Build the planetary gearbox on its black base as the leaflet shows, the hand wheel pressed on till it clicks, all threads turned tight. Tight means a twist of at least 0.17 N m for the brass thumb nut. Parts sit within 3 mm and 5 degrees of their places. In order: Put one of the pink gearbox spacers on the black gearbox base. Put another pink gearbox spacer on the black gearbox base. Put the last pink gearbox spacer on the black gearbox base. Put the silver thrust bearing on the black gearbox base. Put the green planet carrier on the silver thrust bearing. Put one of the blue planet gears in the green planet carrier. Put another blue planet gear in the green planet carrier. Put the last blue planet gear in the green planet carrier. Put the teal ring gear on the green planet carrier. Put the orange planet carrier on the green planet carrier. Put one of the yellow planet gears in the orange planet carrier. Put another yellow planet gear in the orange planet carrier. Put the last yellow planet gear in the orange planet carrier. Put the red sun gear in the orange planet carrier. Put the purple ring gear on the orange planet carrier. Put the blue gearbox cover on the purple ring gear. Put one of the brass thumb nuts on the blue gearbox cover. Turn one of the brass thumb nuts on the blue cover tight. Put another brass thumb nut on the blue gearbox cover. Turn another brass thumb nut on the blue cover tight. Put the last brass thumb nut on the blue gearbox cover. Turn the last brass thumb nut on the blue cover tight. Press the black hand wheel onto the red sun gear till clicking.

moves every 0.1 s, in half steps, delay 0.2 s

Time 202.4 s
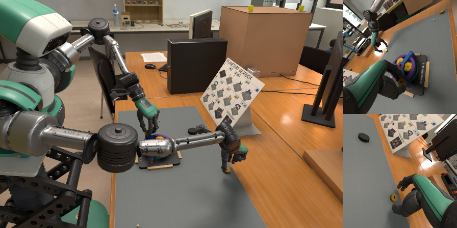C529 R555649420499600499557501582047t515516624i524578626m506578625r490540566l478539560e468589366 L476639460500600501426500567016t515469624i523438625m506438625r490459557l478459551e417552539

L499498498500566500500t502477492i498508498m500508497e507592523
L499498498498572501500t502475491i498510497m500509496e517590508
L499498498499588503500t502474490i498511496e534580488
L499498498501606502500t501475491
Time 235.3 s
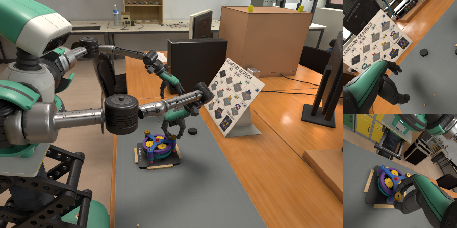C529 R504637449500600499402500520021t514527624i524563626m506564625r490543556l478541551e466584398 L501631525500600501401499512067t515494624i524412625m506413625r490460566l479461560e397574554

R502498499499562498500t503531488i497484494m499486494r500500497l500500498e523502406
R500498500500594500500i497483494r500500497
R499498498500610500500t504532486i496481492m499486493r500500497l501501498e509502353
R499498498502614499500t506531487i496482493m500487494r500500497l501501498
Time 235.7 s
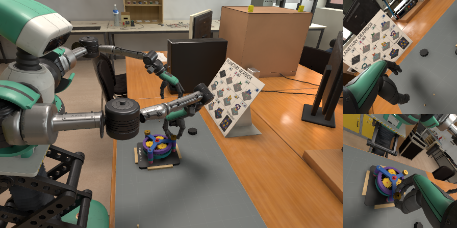C529 R505637449501600498409501541016t514531624i525562625m506561624r490540563l478539557e468584389 L501631525500600501401499512067t515494624i524412625m506413625r490460566l479461560e397574554

R500498500502616499500t506528489i497483494m500488495l501501498e487484377
R500498500502612499500t506525491i498485495m500490496r500501497l500500498
R498498501502600499500t505522492i498487495m500492496l500500498e482448432
R497498499502588499500t505519494i497489496m500494497r500501498l500500498
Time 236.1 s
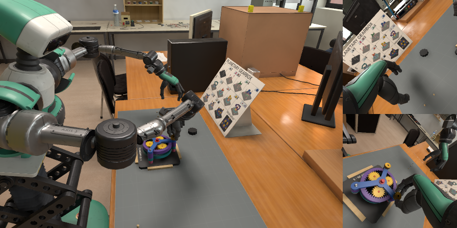C529 R505638449500600498467502594015t513531624i524562625m506561624r490540559l479540554e468583361 L501631525499600501401499512067t515494624i524412625m506413625r490460566l479461560e397575554

R498498501502582499500t505515496i497491497m500496498l500501498
R500498500502580499500t504513496r500501499e494444496
R498500501500578500500l500501499e499462507
R498500501500580500500t504517495i498489497m500494498r500502499e504490514
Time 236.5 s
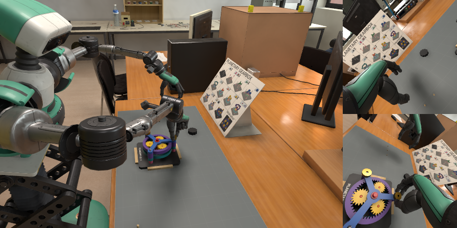C529 R504638449500600499532501595016t514530624i524562625m506562624r490541557l478541552e465573351 L501631525500600501401499512067t515494624i524412625m506413625r490460566l479461560e397574554

R500498500500590500500t505522492i498487495m500491496
R500498500500600500500t505526490i497485494m500489495
R500500500500608500500e516498569
R500498500500614500500t505524491i497485495
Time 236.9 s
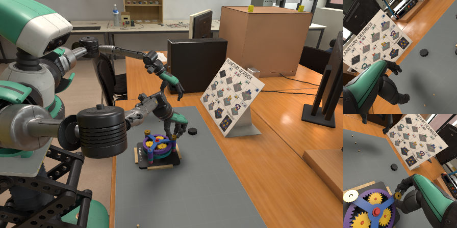C529 R504638449500600499579501561016t514531624i524562626m506562624r490543556l478542551e466568354 L501631525499600501401499512067t515494624i524412625m506413625r490460566l479461560e397574554

R502498499500616500500t505525491e512502601
R502498499498616501500
R500498500498616501500t505523491i497487495m500491496
R500498500498618501500t505520493i498489496m500493497e493528603
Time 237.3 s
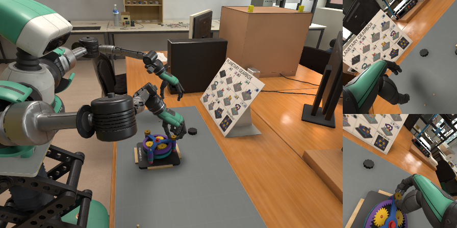C529 R505638449500600501599500486016t514531624i524561625m506561624r490543556l478542551e469568370 L501631525500600501401499512067t515494624i524412625m506413625r490460566l479461560e397575554

R500498500498618501500t505517495i498491497m500494498
R500498500498606501500t506517495m500495498
R497500499499566503500t506516495i498492497
Rt505515496
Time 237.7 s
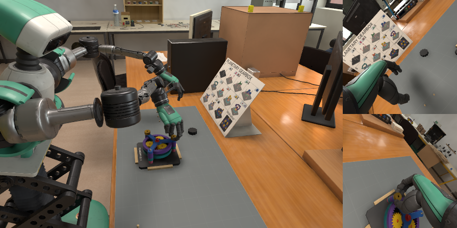C529 R505637449501600500557499418016t513530624i524561625m506562624r490543556l478542551e468573390 L501630525500600501401499512067t515494624i524412625m506413625r490460566l479461560e397574554

Rt505516496i498491497
R499498498t505521493i498488496m500492497
Rt505523492i498487496m500491497
Rt504521493i498488496m500492497
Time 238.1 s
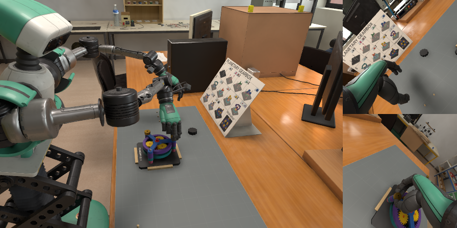C529 R505637449501600499531499405016t515530624i524561625m506562624r490543556l478542551e466577396 L501631525500600501401499512067t515494624i524412625m506413625r490460566l479461560e397574554

R499498498500498500500t502510497i499494498m500496498
R500498500500490500500t500499500i499500500m500500499
R500498500500458500500t500499500i500501500m500501500e506472474
R500500500500416500500t500499500i500502500m500502500
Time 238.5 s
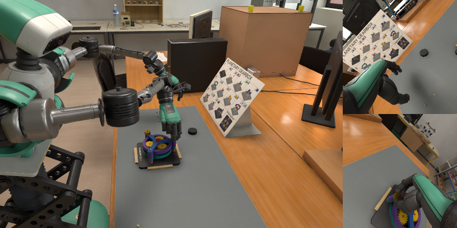C529 R505637449501600499532499405017t515530624i524562626m506562625r490543556l478542551e466577396 L501631525500600501401499512067t515494624i524412625m506413625r490460566l479461560e397574554

R499500498500388500500t500499500i500502500m500502500
R499500498500378500500
R499498498500376500500t500499500
R497498499501376502500e495484391
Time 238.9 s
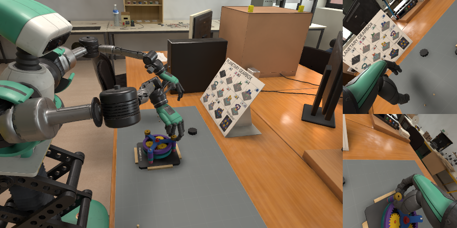C529 R505637449501600499581499442022t515527624i524564626m505564625r490543556l478542551e468571385 L501631525500600501401499512067t515494624i524412625m506413625r490460566l479461560e397574554

R497498499501378502500
R500500500500378500500t500501500i500501500r500499502l500499501e483500403
R500498500502388499500
R500496500503402501500l500499501
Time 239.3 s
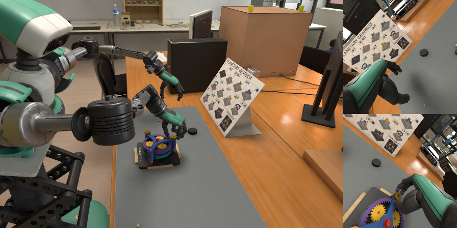C529 R504638449499600499596501527023t515527624i524565626m505565625r490543556l478542551e468568363 L501631525499600501401499512067t515494624i524412625m506413625r490460566l479461560e397575554

R502500499503414501500m501501500r500499502l500500501e492508471
R503500501503420501500l501500502
R503498501503422501500r500500502
R503498501500422500500r500499504e506560504
